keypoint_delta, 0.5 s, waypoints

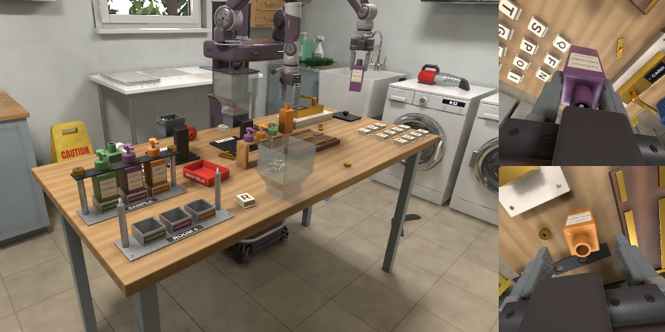R 191 367 1600, 0 100 0, 51 0 -86, 86. L 489 213 1605, 0 100 -1, -92 0 40, 50. Base. Camera 521, 1 40 92, 100 -3 0

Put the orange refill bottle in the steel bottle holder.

R497509498504499491496500510 L500500500505500498495500503 B500500500
